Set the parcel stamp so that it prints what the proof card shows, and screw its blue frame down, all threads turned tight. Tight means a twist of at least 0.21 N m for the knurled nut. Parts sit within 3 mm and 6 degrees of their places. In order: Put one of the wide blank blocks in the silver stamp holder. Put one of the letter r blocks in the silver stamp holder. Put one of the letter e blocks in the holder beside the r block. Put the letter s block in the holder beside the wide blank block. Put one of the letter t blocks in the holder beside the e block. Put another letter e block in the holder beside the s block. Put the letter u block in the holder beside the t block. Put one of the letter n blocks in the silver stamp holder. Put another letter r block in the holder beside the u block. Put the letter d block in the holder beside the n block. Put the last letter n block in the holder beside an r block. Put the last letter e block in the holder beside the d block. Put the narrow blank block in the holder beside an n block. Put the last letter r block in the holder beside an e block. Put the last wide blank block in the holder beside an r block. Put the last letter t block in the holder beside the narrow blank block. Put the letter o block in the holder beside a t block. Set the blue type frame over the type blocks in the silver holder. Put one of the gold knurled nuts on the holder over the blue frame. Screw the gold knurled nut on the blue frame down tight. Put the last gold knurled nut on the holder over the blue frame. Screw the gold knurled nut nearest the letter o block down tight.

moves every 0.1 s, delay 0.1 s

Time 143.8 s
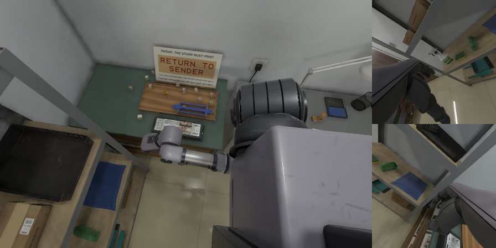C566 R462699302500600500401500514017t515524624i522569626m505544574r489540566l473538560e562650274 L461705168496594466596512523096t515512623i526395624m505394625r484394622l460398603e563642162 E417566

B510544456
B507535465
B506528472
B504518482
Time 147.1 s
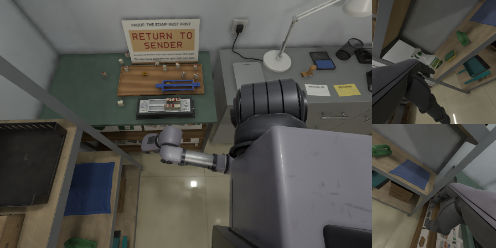C565 R461700304500600500401500512017t515524624i522569626m505544574r489540566l473538560e561649277 L463707170497594466596512525096t515512623i526395624m505394625r484394622l460398603e564642166 E417566

R500521500e500521500 L500521500e500521500
R500520500e500521500 L500520500e500520500
R500520500e500521500 L500520500e500520500
R500521500e500521500 L500521500e500521500
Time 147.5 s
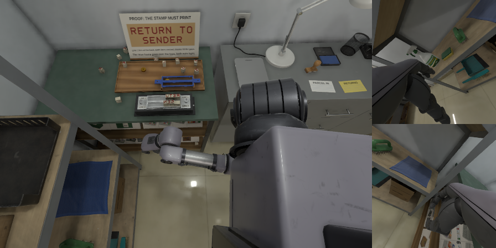C566 R461703307500600500401500512017t515524624i522569626m505544574r489540566l473538560e561651280 L463710173497594466596512525096t515512623i526395624m505394625r484394622l460398603e564645168 E417566

R500521500e500521500 L500521500e500521500
R500520500e500520500 L500520500e500520500
R500519500e500520500 L500519500e500520500
R500520500e500521500 L500520500e500520500
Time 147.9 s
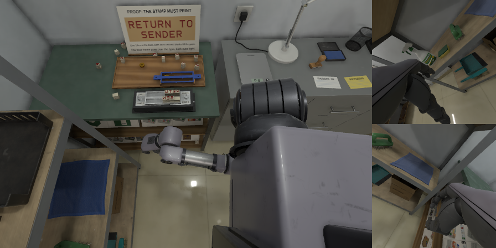C566 R459701303500600500401500512017t515524624i522569626m505544574r489540566l473538560e560649277 L462707169497594466596512526096t515512623i526395624m505394625r484394622l460398603e563642165 E417566

R500521500e500520500 L500521500e500520500
R500521500e500521500 L500521500e500520500
R500519500e500520500 L500519500e500520500
R500520500e500521500 L500521500e500521500
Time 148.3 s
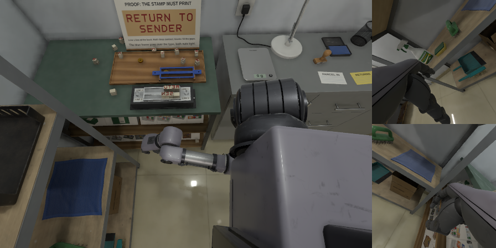C566 R460702303500600500401500512017t515524624i522569626m505544574r489540566l473538560e560650277 L462708169497594466596513525096t515512623i526395624m505394625r484394622l460398603e563643165 E417566

R500521500e500521500 L500521500e500521500
R500521500e500521500 L500521500e500520500
R500521500e500520500 L500521500e500520500
R500519500e500520500 L500519500e500520500
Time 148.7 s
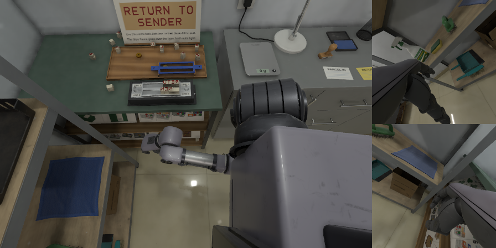C566 R460703302500600500401500512017t515524624i522569626m505544574r489540566l473538560e560652275 L462710168497594466596512525096t515512623i526395624m505394625r484394622l460398603e563645163 E417566

R500520500e500520500 L500519500e500520500
R500520500e500520500 L500520500e500520500
R500520500e500520500 L500521500e500520500
R500520500e500520500 L500520500e500520500
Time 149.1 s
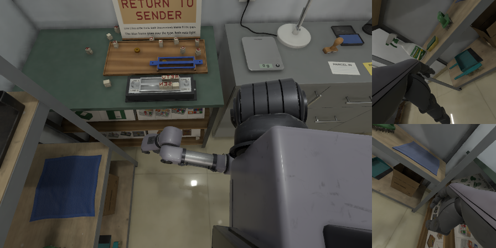C566 R459702303500600500401500511017t515524624i522569626m505544574r489540566l473538560e560652277 L462709169497594466596512526096t515512623i526395624m505394625r484394622l460398603e563645165 E417566

R500520500e500520500 L500519500e500520500
R500520500e500521500 L500519500e501520499
R500520500e500521500 L500520500e500521500
R500519500e500521500 L500520500e500521500
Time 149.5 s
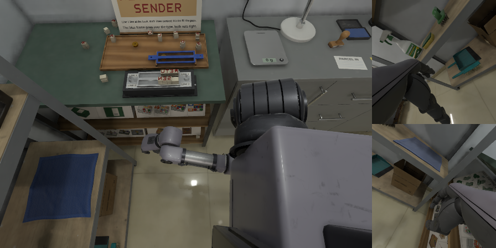C566 R464700304500600500401500511017t515524624i522569626m505544574r489540566l473538560e565648278 L468706170497594466596512527096t515512623i526395624m505394625r484394622l460398603e569641167 E417566

R500517500e500521499 L500517500e501520499
R500513500e500519499 L500513500e501518499
R500510500e500514500 L500510500e501513499
R500507500e500507500 L500507500e500507500
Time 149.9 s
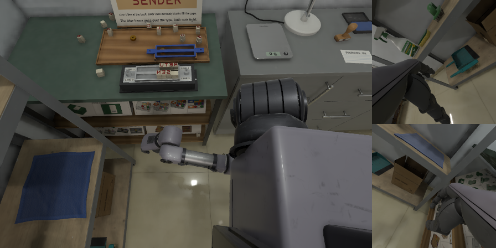C566 R458698304500600500401500512017t515524624i522569626m505544574r489540566l473538560e558649277 L459705170496594466596512525096t515512623i526395624m505394625r484394622l460398603e561642165 E417566

Re500503500 Le500503500
R500502500 L500502500
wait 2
E503500
E518499
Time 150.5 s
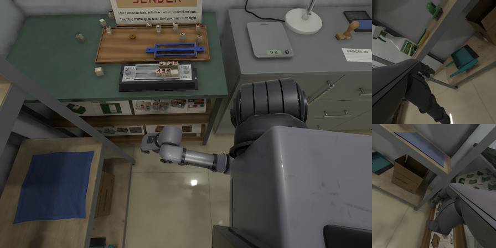C566 R461697302500600500401500511017t515524624i522569626m505544574r489540566l473538560e561648275 L463703168497594466596512526096t515512623i526395624m505394625r484394622l460398603e565641163 E417566

E546498
E580497
E611496
E634495
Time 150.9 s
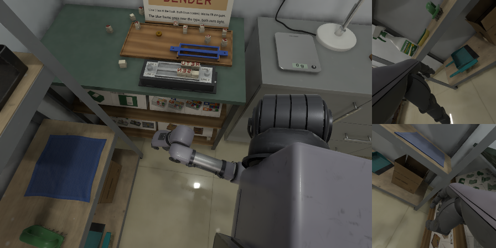C565 R473697309500600500404500526017t515524624i522569626m505544574r489540566l473538560e568648267 L455703176492594467599512511096t515512623i526395624m505394625r484394622l460398603e555641156 E429565

E646495
E647495
E633496
E609496
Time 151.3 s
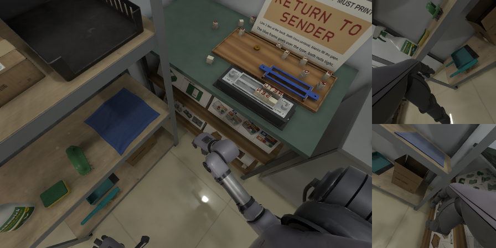C564 R514701311500600500436500577017t515524624i522569626m505544574r489540566l473538560e569653223 L424708213475594478587512453096t515512623i526395624m505394625r484394622l460398603e494645139 E464564

E575497
hold
hold
hold
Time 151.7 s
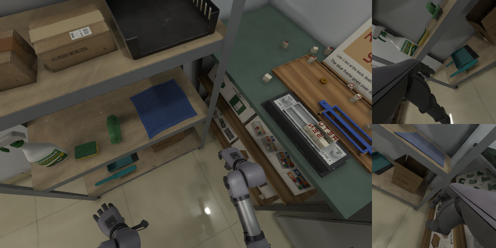C563 R545699299500600500469500595017t515524624i522569626m505544574r489540566l473538560e563650197 L424706241468594489564512424096t515512623i526395624m505394625r484394622l460398603e463643147 E483564

hold
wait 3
B503498500
B514495500
B528491500
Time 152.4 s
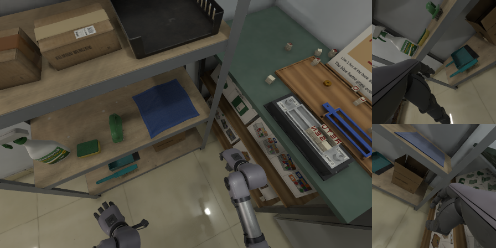C563 R546699298500600499471501596017t515524624i522569626m505544574r489540566l473538560e562650198 L425706242468594489562512422096t515512623i526395624m505394625r484394622l460398603e461643150 E483564

B535488501
B530489501
B517494500
hold
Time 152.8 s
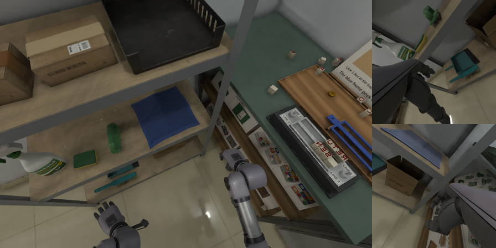C563 R546701303500600500471500596017t515524624i522569626m505544574r489540566l473538560e562653198 L424708247468594490562513423096t515512623i526395624m505394625r484394622l460398603e461646150 E483564

hold
hold
hold
hold
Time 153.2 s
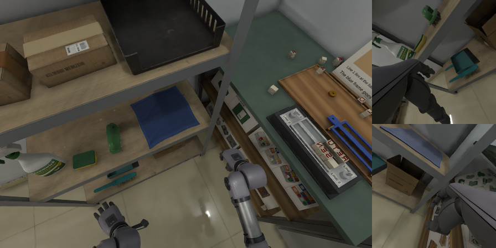C564 R546702299500600499471501596017t515524624i522569626m505544574r489540566l473538560e562653197 L424708243468594489562512422096t515512623i526395624m505394625r484394622l460398603e461645149 E483564

hold
hold
hold
hold
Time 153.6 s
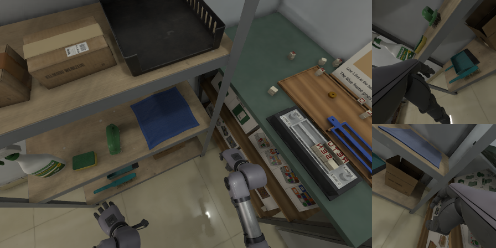C564 R543702300500600500472500596017t515524624i522569626m505544574r489540566l473538560e558653197 L421709245468594490561512422096t515512623i526395624m505394625r484394622l460398603e457646150 E483564

hold
R500502500 L500502500
R500506499e500506500 L500506499e500506500
R500511500e500512500 L500511500e500512500
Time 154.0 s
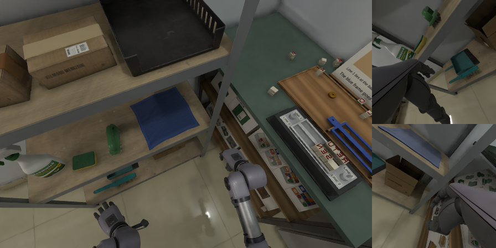C564 R543702300500600500472500596017t515524624i522569626m505544574r489540566l473538560e558653197 L421709245468594490561512422096t515512623i526395624m505394625r484394622l460398603e457646150 E483564

R500516500e500518500 L500516500e500518500
R500520500e500520500 L500520500e500520500
R500525500e500521500 L500524500e500522501
R500526500e501520500 L500526500e501521501
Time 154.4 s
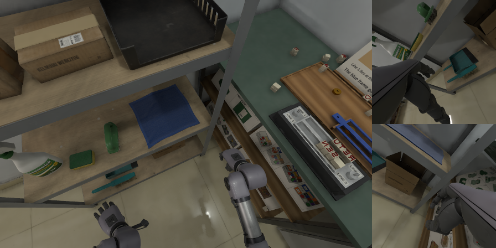C564 R548703300500600500471500596017t515524624i522569626m505544574r489540566l473538560e564654197 L427710244468594489562512423096t515512623i526395624m505394625r484394622l460398603e463647149 E483564

R500523500e501521500 L500524500e501521501
R500520500e500521500 L500520500e500521500
R500520500e500521500 L500520500e500521500
R500521500e500521500 L500521500e500521500
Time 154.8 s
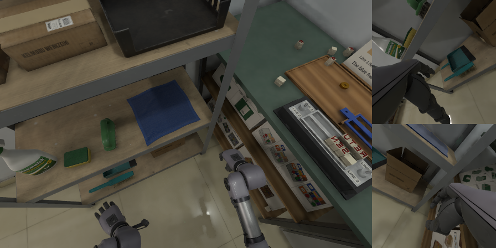C564 R545707297500600500471500596017t515524624i522569626m505544574r489540566l473538560e560658194 L423714241468594490562513422096t515512623i526395624m505394625r484394622l460398603e459651147 E483564

R500521500e500521500 L500522500e500521500
R500520500e500521500 L500520500e500520500
R500521500e500521500 L500520500e500521500
R500522500e500521500 L500521500e500521500
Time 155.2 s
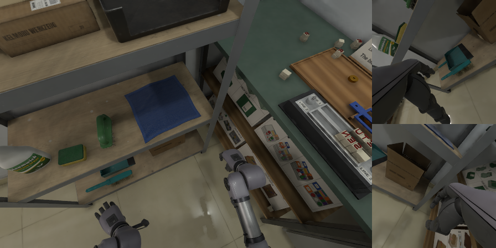C564 R550704292500600500471500596017t515524624i522569626m505544574r489540566l473538560e566653190 L428710237468594490562512422096t515512623i526395624m505394625r484394622l460398603e465646142 E483564

R500520500e500520500 L500520500e500520500
R500519500e500521500 L500520500e500520500
R500519500e500521500 L500520500e500520500
R500520500e500521500 L500520500e500520500
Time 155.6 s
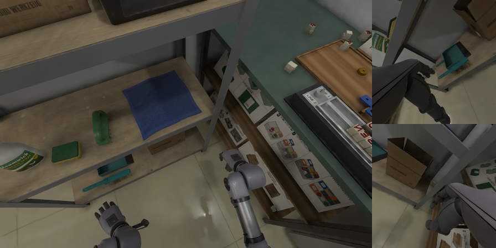C564 R546701297500600500471500596017t515524624i522569626m505544574r489540566l473538560e562650194 L424708241468594490561512422096t515512623i526395624m505394625r484394622l460398603e460644147 E483564

R500520500e500520500 L500520500e500520500
R500521500e500520500 L500521500e500520500
R500519500e500520500 L500519500e500520500
R500520500e500521500 L500520500e500521500
